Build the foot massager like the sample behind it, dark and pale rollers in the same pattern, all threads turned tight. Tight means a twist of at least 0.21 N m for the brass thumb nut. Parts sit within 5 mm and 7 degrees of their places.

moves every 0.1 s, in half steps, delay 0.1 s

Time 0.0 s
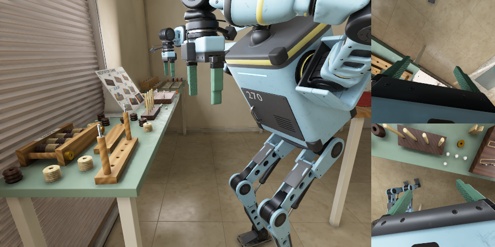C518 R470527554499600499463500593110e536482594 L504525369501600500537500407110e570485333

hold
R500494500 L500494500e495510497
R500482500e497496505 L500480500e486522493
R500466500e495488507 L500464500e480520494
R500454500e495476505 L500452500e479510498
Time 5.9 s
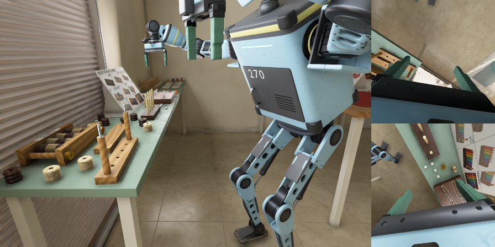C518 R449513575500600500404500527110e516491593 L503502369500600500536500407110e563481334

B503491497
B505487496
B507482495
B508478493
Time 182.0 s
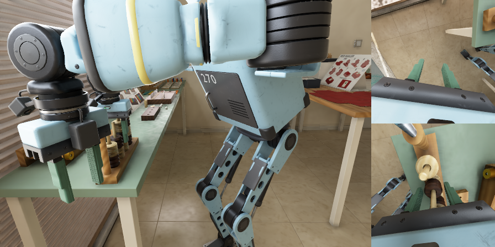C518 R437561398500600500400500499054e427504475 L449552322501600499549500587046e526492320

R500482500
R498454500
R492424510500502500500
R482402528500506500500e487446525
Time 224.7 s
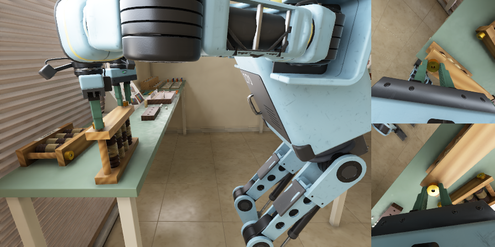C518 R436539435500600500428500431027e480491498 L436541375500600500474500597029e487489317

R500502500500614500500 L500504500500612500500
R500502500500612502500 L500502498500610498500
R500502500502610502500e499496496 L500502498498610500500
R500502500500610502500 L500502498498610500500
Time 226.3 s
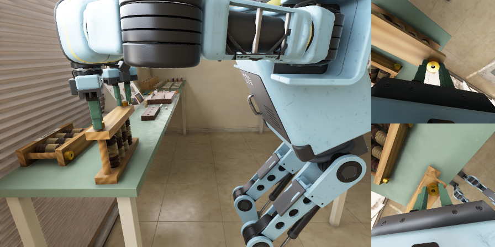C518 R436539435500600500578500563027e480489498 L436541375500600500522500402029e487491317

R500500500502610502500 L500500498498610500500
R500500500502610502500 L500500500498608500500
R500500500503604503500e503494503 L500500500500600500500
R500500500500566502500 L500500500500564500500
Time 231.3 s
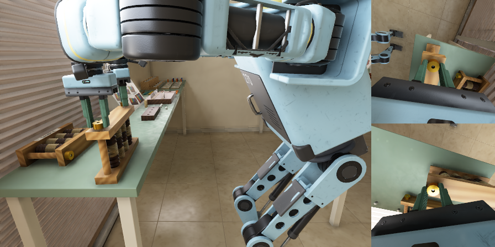C518 R436540435500600500537500407028e480491498 L436541375500600500400500507029e487489317

R500500500500606502500 L502500500500606500500
R500500500500610502500e500496500 L502500500500608500500e502498498
R500500500500610502500 L502500500500610500500
R500500500500610502500 L502500500500610500500
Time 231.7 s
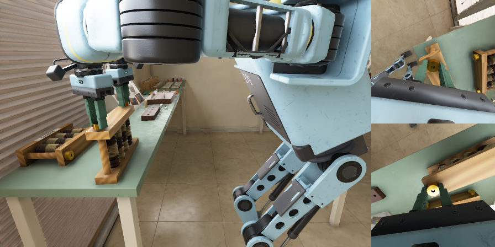C518 R436540435500600500471500404028e480491498 L436541375500600500426500568029e487489317

R500500500500610500500e500498498 L502500498498610500500
R500500500500610500500 L500500498498610500500
R500500500502610502500 L500500498498610500500
R500500498502610502500e499496494 L500500498498610500500
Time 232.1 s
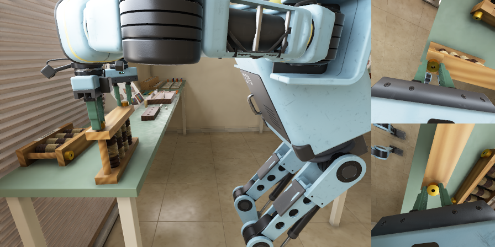C518 R436540435500600500406500466027e480491498 L436541375500600500510500599029e487490317

R500500498500610502500 L500500498498610500500e500496500
R500500498500610502500 L500500498498610500500
R500500498500610502500 L500500498498608500500
R498500498500612502500e500496498 L500500498498608500500
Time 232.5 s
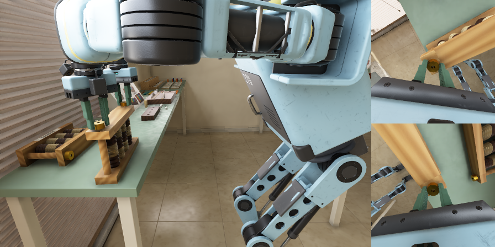C518 R436540435500600500407500537027e480490498 L436541375500600500573500568029e487490317

R498500500502610502500 L500500498498610500500
R498500500503610503500 L500500498500610500500
R500500500503610503500e500496500 L500500498500610500500
R500500500502610502500 L500500498498610502500
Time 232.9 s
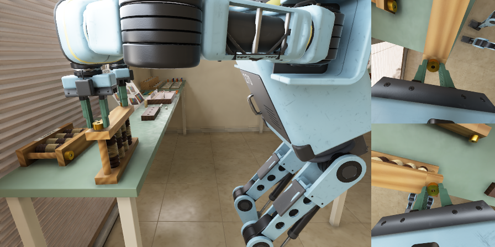C518 R436540435500600499464501593027e480490498 L436541375501600500600499493029e487491317

R500500500502610502500 L500500498500610502500e502496498
R498500502502610502500 L500500498500610500500
R500500502502610502500e500492500 L500500500500610500500
R500500502502612502500 L500500500500610500500
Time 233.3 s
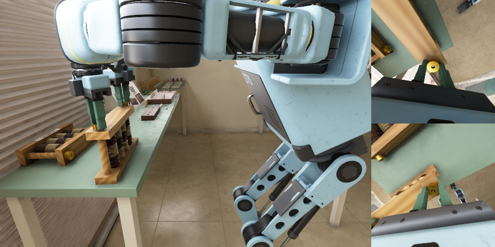C518 R436540435500600499554501584027e480490498 L436541375500600500554500416029e487491317

R500500502502610502500 L500500500498610500500
R500500502502610502500e500494498 L500500500498608500500
R500500502502610502500 L500500500500610500500
R500500502502602502500 L500500500500602500500e500496500
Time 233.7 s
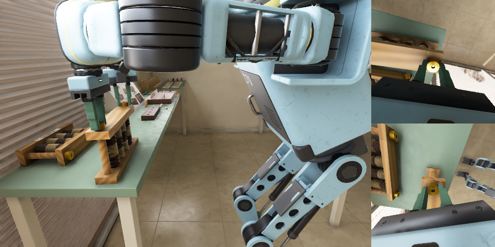C518 R436540435500600499598500518027e480489498 L436541375500600500475500403029e487492317

R500500502502566502500 L500500500500564500500
L500500500500524500500
hold
hold
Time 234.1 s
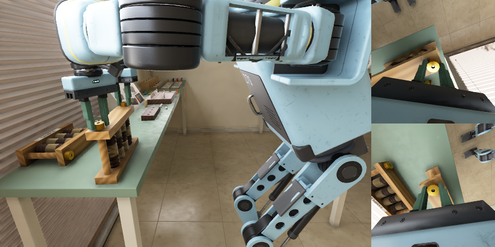C518 R436540435500600499598500478027e480489498 L436542375500600500440500420029e487491317

R500500502502456500512 L500500500500456500510
R500500502502412500500e499498496 L500500500500412500500
R500500500500396500500 L500500500500396500500
R500500498500394500500 L500500498500396500500
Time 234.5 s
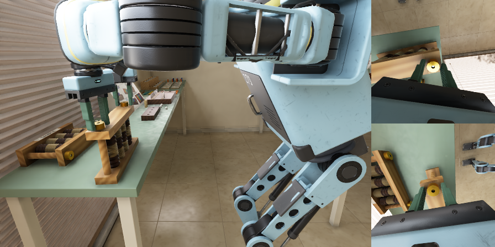C518 R436540435500600500598500520039e480489498 L436541375500600500477500403039e487491317

R500502500500396498500e500502500 L500502500500396500500
R500500500500396498500 L500500500500396500500
R498498500500396500500 L500500500500396500500e500494500
R500500498500396500500 L500500500500396500500
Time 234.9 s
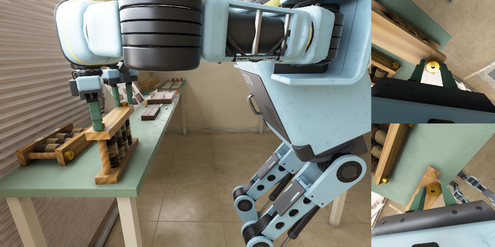C518 R436540435500600500555500583039e480490498 L436542375500600500553500415039e487491317

R502500498500396498500e499498496 L500500500500396500500
R500500500500396498500 L500500500500396500500
R500498500500396500500 L500500500500396502500
R500502500500396500500 L500500500500396502500
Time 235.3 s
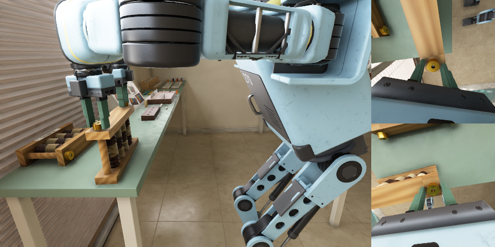C518 R436540435500600500480500598039e480490498 L436542375500600500597500477039e487491317

R500500498500396498500e499498496 L502500500502394500500
R500500500500396498500 L502500500502396500500e502496498
R502500500500394500500 L500500500500396500500
R502500500500396500500 L500498500500396500500
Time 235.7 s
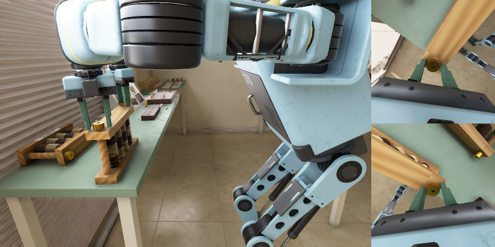C518 R436540434500600500417500555039e480490498 L436542375500600500585500553039e487490317

R500500500500396498500 L500500502500396500500
R500500500500396498500e500496498 L500500500500396500500e500494500
R500500500500396500500 L500500500500396500500
R500498500500396500500 L500500500500394500500
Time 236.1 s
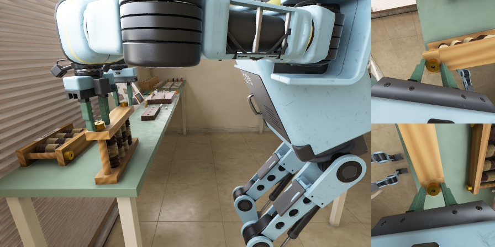C518 R436540434501600500400501490039e480491498 L436542375500600500532500595039e487490317

R502500500500396498500 L500500500500394500500
R500502502500396498500e500498502 L498500500500396500500
R500502502500394500500 L500500500500396500500e498494502
R500498502500394500500 L500500502500396500500
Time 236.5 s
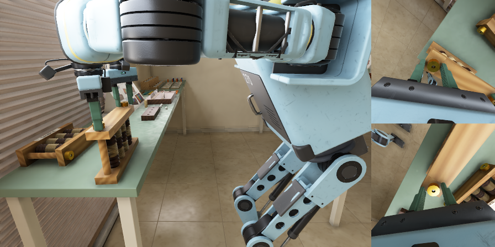C518 R436540435500600500444500417039e480491498 L436542375500600500447501585039e487489317

R500498500500396498500 L500500500500396502500
R498500500500396498500 L500500500500396500500
R500502500500396500500e500498502 L500500500502396500500e500494500
R500500500500404500500 L498500500500402500500
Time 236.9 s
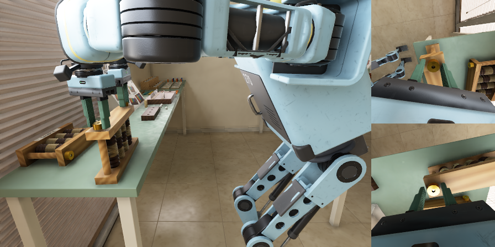C518 R436540435500600500520500402039e480491498 L436541375500600500403500523039e487489317

R500500502500438498500 L500500500500438500500
R500500500
hold
R500500500500500500477 L500500500500500500477
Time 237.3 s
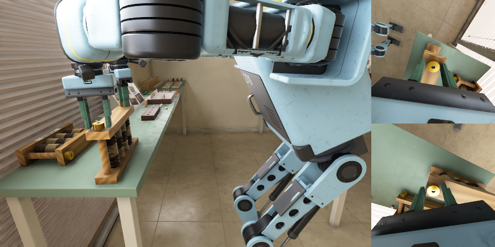C518 R436540435500600500554500416039e480491498 L436542375500600500401500486039e487489317

hold
hold
hold
R500500500500508500500 L500500500500508500500
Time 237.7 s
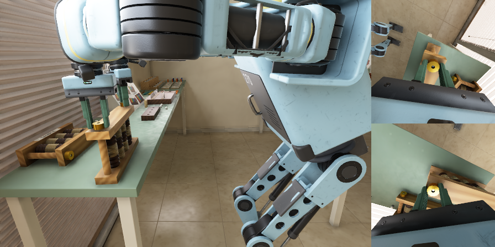C518 R436540435500600500554500416027e480491498 L436542375500600500401500486029e487489317

R500500500500544502500 L500500500500544500500
R500500500500584502500e500496502 L500500500500582500500
R500500500500600502500 L500500500500600500500
R500500500500604502500 L500500500500604500500
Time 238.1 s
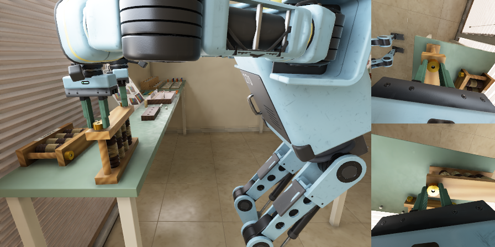C518 R436540435501600500515500401027e480491498 L436542375500600500404500527029e487489317

R500500500500604502500e500498500 L500500500500606500500e500496500
R500500500502604502500 L500500500498604500500
R500500500502604502500 L500500500498604500500
R500500500502606502500e500498498 L500500500500604500500
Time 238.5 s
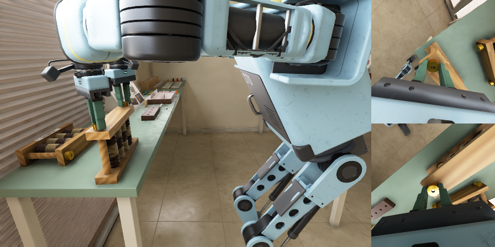C518 R436540434501600499450500414027e480491498 L436542375500600500442500582029e487489317

R500500502502606502500 L500500498500604500500
R500500502502604502500e500494498 L500500498500606500500
R500500502502604502500 L500500498500606500500
R498500502502604502500 L500500498498604500500
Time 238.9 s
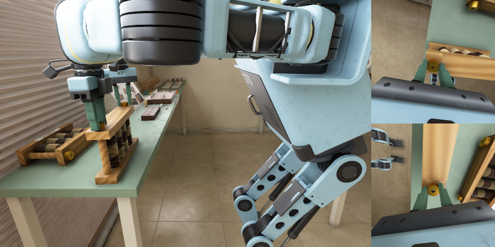C518 R436540434500600499403500475027e480491498 L436542375500600500518500598029e487490317

R498500502502604502500e500496498 L500500498498604500500
R498500502502606502500 L500500498500604500500
R498500502502604502500 L500500498500604500500
R498500502502604502500e500494498 L500500498498604500500e500496500
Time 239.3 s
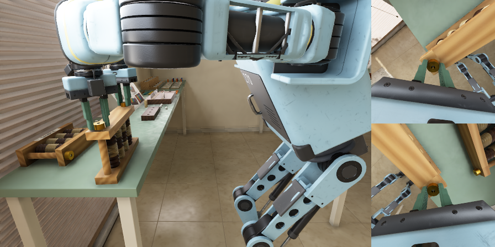C518 R436540434500600499419501559027e480491498 L436542375500600500587500549029e487491317

R500500502502606502500 L500500498498604500500
R500500502502606502500 L500500498500604500500
R500500502502604502500e497496495 L500500498500604500500
R500500502502604502500 L500500498498604500500
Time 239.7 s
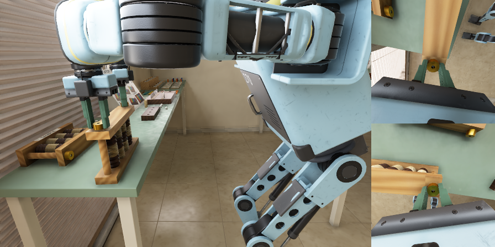C518 R436540435500600499485501599027e480490498 L436542375501600500596500473029e487491317

R500500502502604502500 L500500498498604502500
R500500500502604500500e499494496 L500500498500604500500e502494500
R500500500502604500500 L500500498500604500500
R500500500502604502500 L500500500500606500500
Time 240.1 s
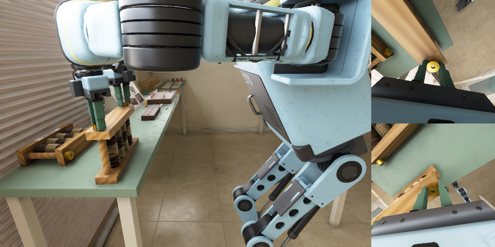C518 R436540435500600499559501581027e480490498 L436542375500600500549500413029e487491317

R500500500502604500500e499496496 L500500500500606500500
R500500500502604500500 L500500500500604500500
R500500500502606500500 L500500500500604500500
R500500500502598502500e499496496 L500500500500598500500
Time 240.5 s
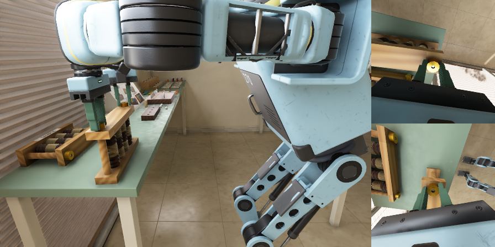C518 R436540435500600499599500516027e480490498 L436542375500600500473500404029e487492317

R500500500502562500500 L500500500500562500500
hold
hold
hold
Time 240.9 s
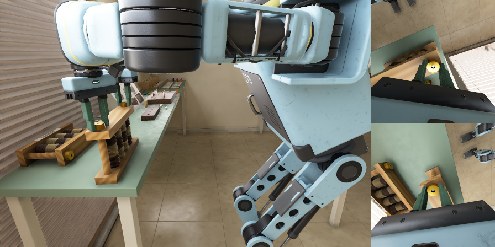C518 R436540435500600500598500479027e480489498 L436542375501600500440500420029e487492317

R500500500500456500512 L500500500500458502510
R500500500500412500500 L500500498500414500500e502492498
R500500500502396498500 L500500498500396500500
R500500500502396498500e502496498 L500498500500396500500
